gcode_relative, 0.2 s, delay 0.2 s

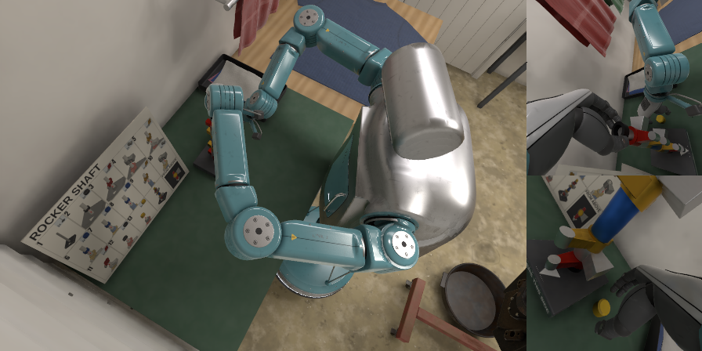R 511 -149 39, 0 -7 -100, 100 5 0, 59, tips 15 10 124, 21 83 125, 4 85 125. L 522 -53 272, 11 3 -99, -39 92 -2, 24, tips 16 -26 125, 22 -65 126, 5 -64 125. Base. Camera 371 461 1012, -1 -44 -90, -97 -20 11

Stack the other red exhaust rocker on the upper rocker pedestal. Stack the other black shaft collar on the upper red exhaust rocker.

T1 G91 G1 X0.2 Y0.4 Z-6.9 A0.0 B0.0 C0.0 S45.4
T1 M100 (thumb) 0.0 5.7 0.0
T1 M100 (index) 0.0 -4.1 0.0
T2 G91 G1 X0.0 Y0.0 Z0.0 A0.0 B0.0 C0.0 S9.0
